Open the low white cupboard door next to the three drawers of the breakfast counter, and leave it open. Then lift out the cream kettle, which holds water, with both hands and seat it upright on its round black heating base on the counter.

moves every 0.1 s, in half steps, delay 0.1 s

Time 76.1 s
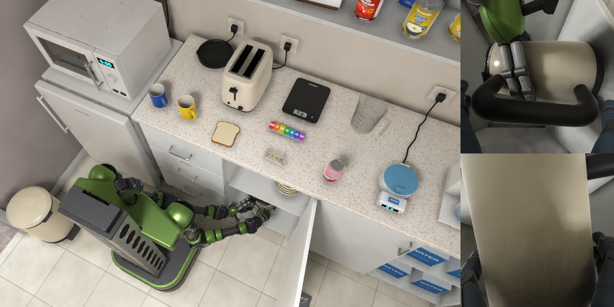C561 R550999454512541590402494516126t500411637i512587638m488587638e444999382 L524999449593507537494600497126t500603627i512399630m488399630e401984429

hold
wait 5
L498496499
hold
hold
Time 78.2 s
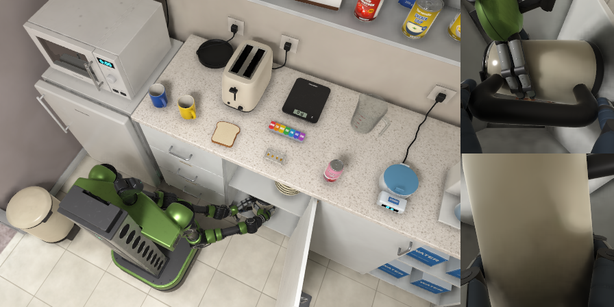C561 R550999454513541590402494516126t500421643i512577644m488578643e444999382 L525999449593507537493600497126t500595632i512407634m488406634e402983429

Lm500504502
R496496499 L502492501
R496492499 L502488501
R496488499 L501482498
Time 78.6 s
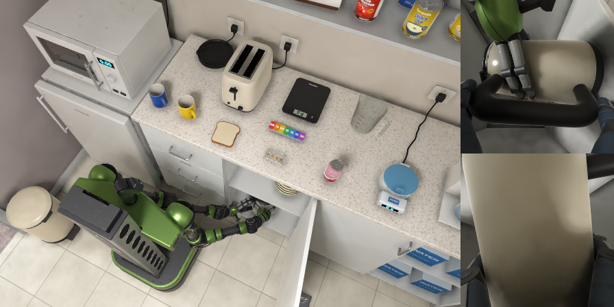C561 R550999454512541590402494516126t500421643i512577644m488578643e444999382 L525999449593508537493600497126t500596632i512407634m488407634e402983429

R497482498 L502476497
R501474491 L505470492
R504470486 L510468488
R505470482500502500500 L511468483
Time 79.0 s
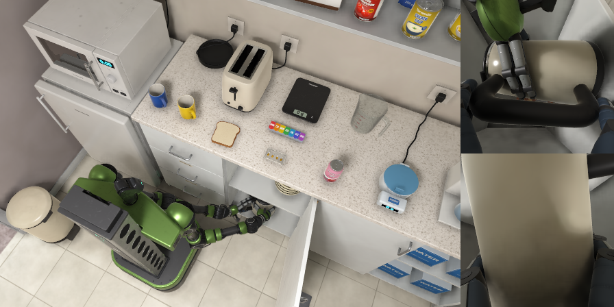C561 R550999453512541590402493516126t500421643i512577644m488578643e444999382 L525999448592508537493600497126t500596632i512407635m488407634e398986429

R506474480 L511470483
R503480485
L506484494502502497500
L506488499
